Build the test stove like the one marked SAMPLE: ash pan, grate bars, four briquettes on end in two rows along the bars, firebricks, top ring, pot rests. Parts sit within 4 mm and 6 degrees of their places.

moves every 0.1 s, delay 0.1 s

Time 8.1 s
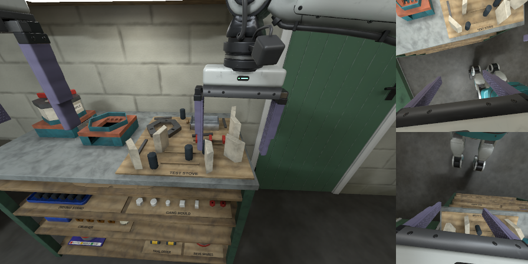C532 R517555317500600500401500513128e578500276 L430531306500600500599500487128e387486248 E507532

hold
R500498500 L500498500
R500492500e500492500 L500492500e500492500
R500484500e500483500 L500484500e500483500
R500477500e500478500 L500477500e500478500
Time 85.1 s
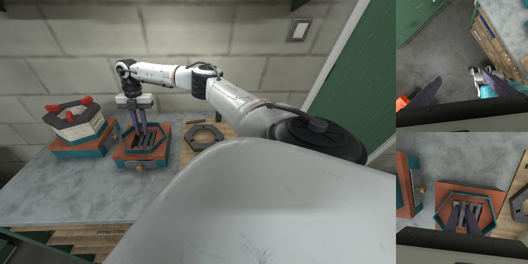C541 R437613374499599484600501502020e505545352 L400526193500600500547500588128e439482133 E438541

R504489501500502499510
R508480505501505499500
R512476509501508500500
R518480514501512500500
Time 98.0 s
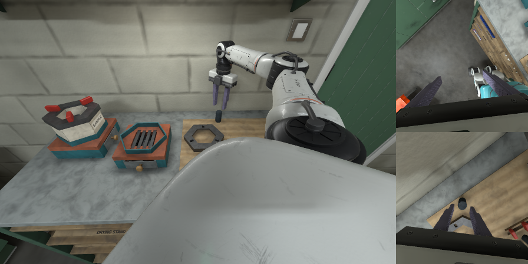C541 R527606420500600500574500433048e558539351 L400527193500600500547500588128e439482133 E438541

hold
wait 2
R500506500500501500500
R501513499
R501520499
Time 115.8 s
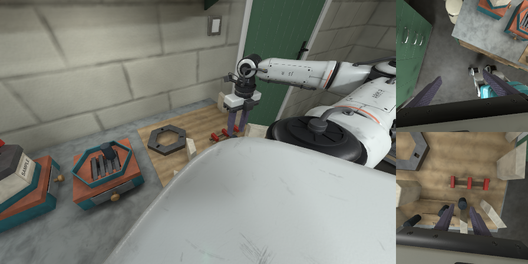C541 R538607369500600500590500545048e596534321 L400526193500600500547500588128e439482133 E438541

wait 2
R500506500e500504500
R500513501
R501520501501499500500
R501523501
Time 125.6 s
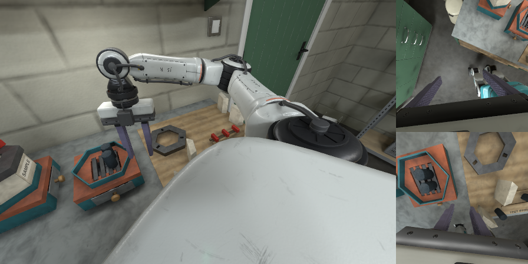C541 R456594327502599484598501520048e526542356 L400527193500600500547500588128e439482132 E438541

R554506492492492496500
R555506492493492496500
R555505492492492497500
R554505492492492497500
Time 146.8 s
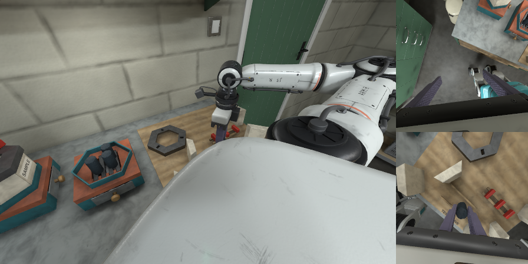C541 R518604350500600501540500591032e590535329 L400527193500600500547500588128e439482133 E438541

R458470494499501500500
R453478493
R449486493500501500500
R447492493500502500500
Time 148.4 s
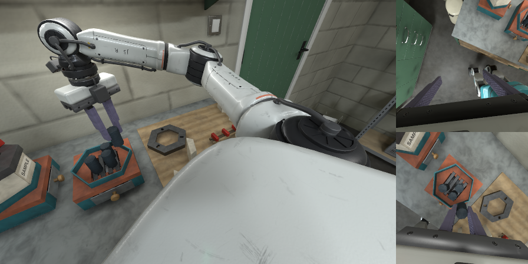C541 R428583339501600499547500588032e499533350 L400527193500600500547500588128e439482133 E438541

R453506495
R462510497
R478519499500501501500
R491527500
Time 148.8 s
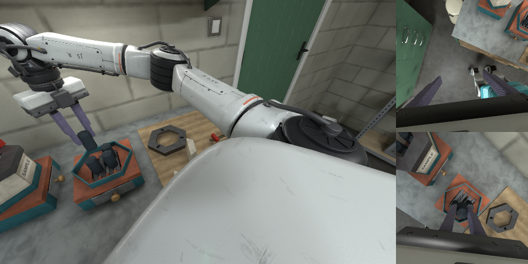C541 R407585336501600500548500588032e481531338 L400527193500600500547500588128e439482133 E438541

R498530501
R500529501
R500522501
R500514501
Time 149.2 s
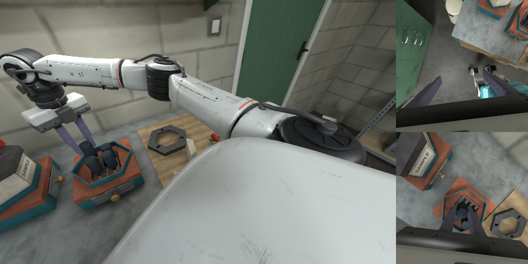C541 R405598336500600499549500587032e479538337 L400527193500600500547500588128e439482133 E438541

hold
hold
R500499500
R500500500
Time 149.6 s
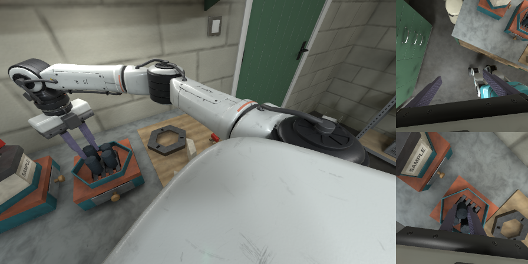C541 R405601336500600500549500587032e480539337 L400527193500600500547500588128e439482133 E438541

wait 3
R500502500
R500505500501500500500
R500506500
R500506500
R500505500
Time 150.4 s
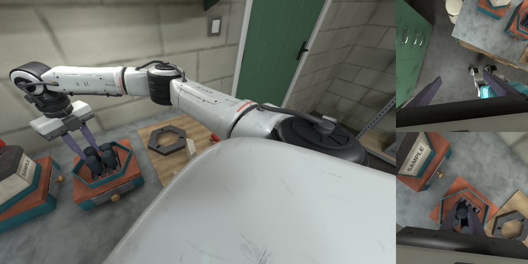C541 R405603336500600500549500587032e480540337 L400527193500600500547500588128e439482133 E438541

R500504500
hold
hold
hold
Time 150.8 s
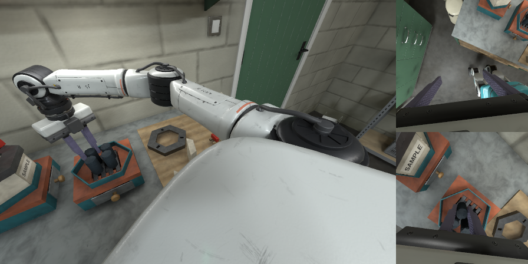C541 R405604336500600500549500587032e480541337 L400527193500600500547500588128e439482133 E438541

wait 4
R500500500500500501510
R500500500500500501506
R501500500500500500500
R500500500
R500497500
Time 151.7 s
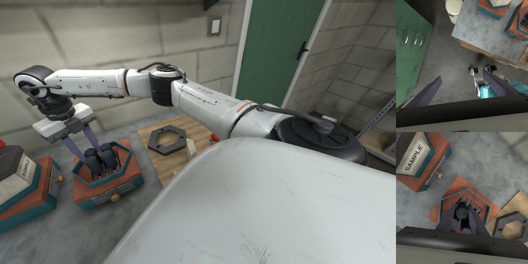C541 R405604336499600500549500587042e480541338 L400527193500600500547500588128e439482133 E438541

R500491500
R501483498500500500505
R503476495
R508476486499499498500
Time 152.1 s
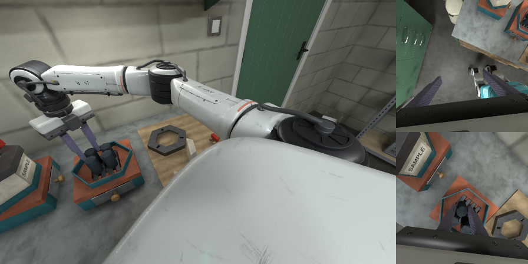C541 R405599335500600501549500587040e480537338 L400527193500600500547500588128e439482133 E438541

R516484473498499497500
R524492463498499496500
R531497457497498495500
R536500457497498494500
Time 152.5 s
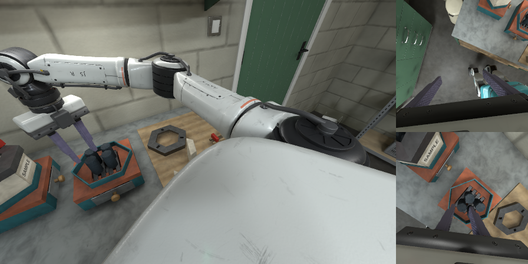C541 R413593323504600498547500588043e484536341 L400527193500600500547500588128e439482133 E438541

R540502460496498493500
R544504464496498493500e513497509
R548505470496498492500e517495511
R552504477496497492500
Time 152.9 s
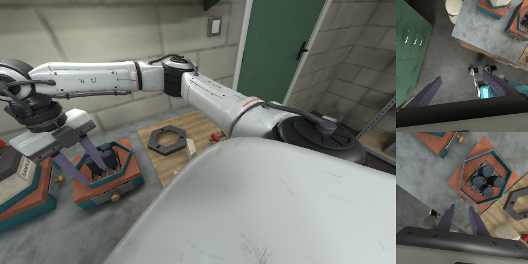C541 R429594307512599495545500589043e488537343 L400528193500600500547500588128e439482132 E438541

R555505485495497492500
R556504494495498492500
R556504502496498492500
R556504510497497492500
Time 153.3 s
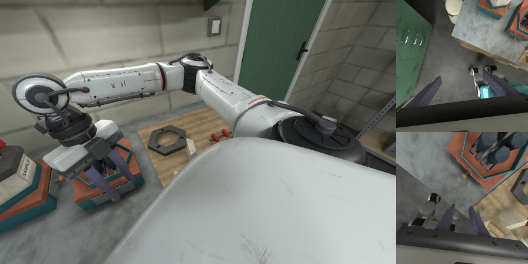C541 R455596301523597489541500591043e502539351 L400527193500600500547500588128e439482132 E438541

R555504516497497493500
R552504521497498493500
R549503524497498493500
R540502522498499495500
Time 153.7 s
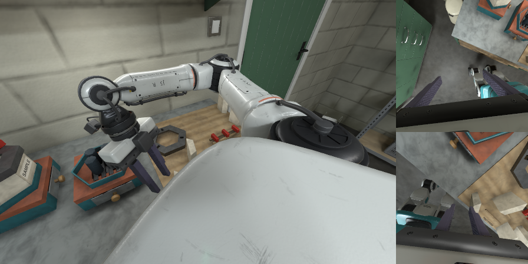C541 R478597308533593487537500593043e523541356 L400527193500600500547500588128e439482132 E438541

R528502517499499496500
R515501510
R506500504
R501500501
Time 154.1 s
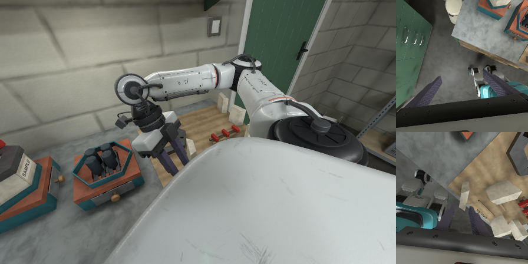C541 R489598314537592485536500593043e531541357 L400527193500600500547500588128e439482132 E438541

hold
hold
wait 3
R500506500
R501513499499500499500
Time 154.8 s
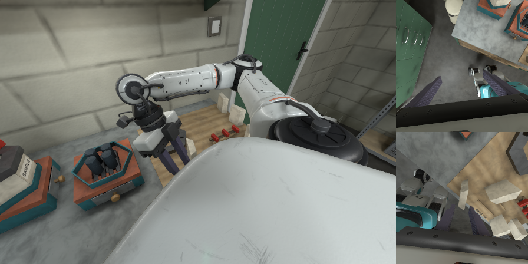C541 R489598314537592486536500593043e531541357 L400527193500600500547500588128e439482132 E438541

R502520499
R501524500
R500523500
R500518500e500501500
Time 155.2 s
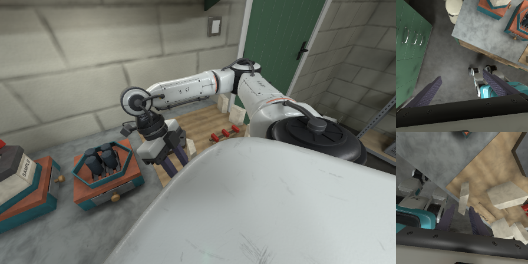C541 R489607314538591485536500593043e531545356 L400527193500600500547500588128e439482132 E438541

R500511500
R499505500
hold
R500501500
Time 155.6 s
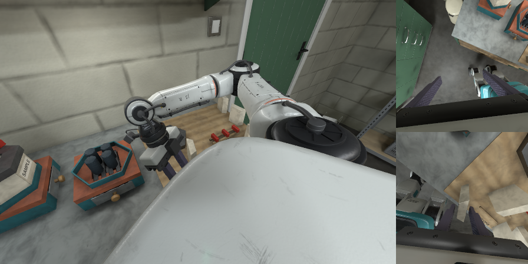C541 R489611314538591485536500593043e531544356 L400527193500600500547500588128e439482133 E438541

R500501500500500500472
R500500500
hold
hold
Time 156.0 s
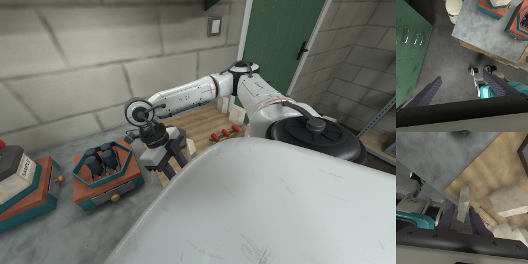C541 R489612314538591485536500593043e531544356 L400527193500600500547500588128e439482133 E438541

hold
hold
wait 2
R500495500
R500489500
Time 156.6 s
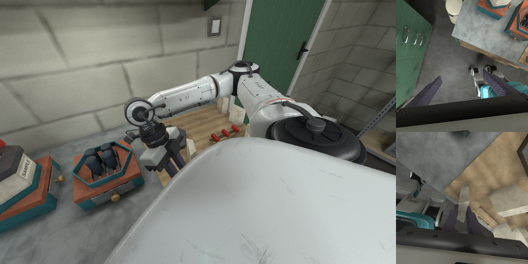C541 R489612314538591485536500593025e531544356 L400527193500600500547500588128e439482133 E438541

R497481501500498500500
R493476502500495500500
R484476503500491500500
R477479505500486500500e469490498
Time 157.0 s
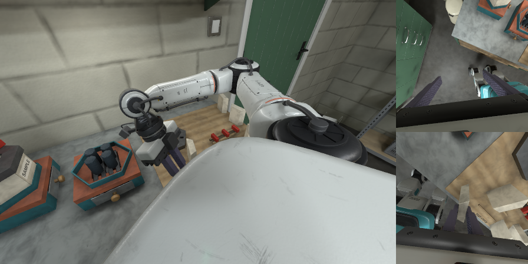C541 R488604314538591486533501594025e530542356 L400527193500600500547500588128e439482132 E438541

R472481507500483500500e466482496 Le500500500
R470482508500481500500e466476494
R470482507500481500500e467476492
R470483507500481501500e471473490
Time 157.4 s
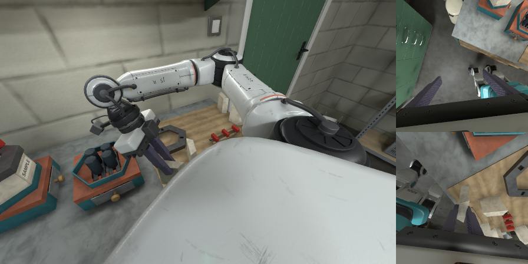C541 R475595318541591497505501600025e512532354 L400527193500600500547500588128e439481133 E438541

R470483508500481501500e473471488
R470483508501481501500e475472486
R469482508501481501500e476472484
R469483508500481500500e478472482
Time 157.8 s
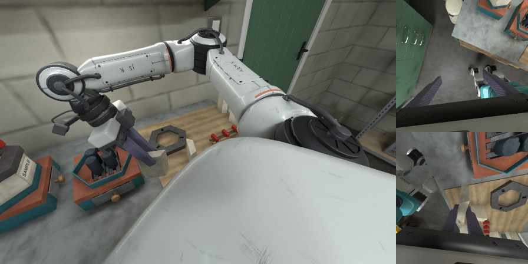C541 R462588321540591510476500597025e500521348 L400527193500600500547500588128e439482132 E438541

R469483507500481500500e480473481
R469483507500481500500e481475480
R468482507500481501500e483474478
R468482507500481501500e485480480
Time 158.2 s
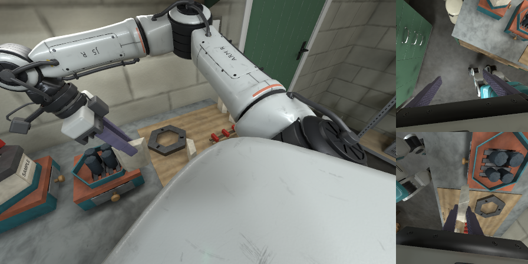C541 R450582324537591519452501588025e493512341 L400527193500600500547500588128e439482133 E438541

R469483508500481500500e485490484
R469486508500481500500e485496486
R468490507500481501500e485499487
R468493506501481501500e486500488
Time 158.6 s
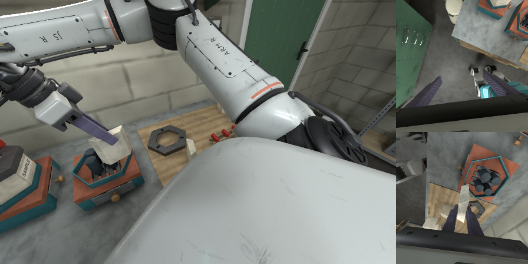C541 R435575328529591528429501571025e486506334 L400527193500600500547500588128e439482132 E438541

R468496506501481500500e486502488
R468498506500481500500e486503488
R468499507500481500500
R468499507500481501500
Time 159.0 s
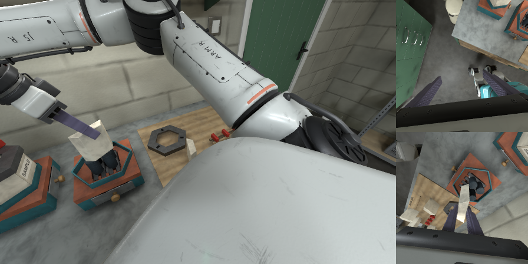C541 R421573331520591535412501548025e480507328 L400527193500600500547500588128e439482132 E438541

R468499506500481501500
R468499505500481500500
R469500505501481500500
R471502505501482501500
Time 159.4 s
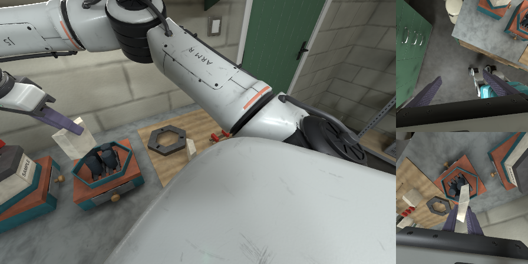C541 R407573334509592539402501520025e474510324 L400527193500600500547500588128e439482132 E438541

R478508504500487501500
R486516502500492500500
R493523500500496500500
R498525500
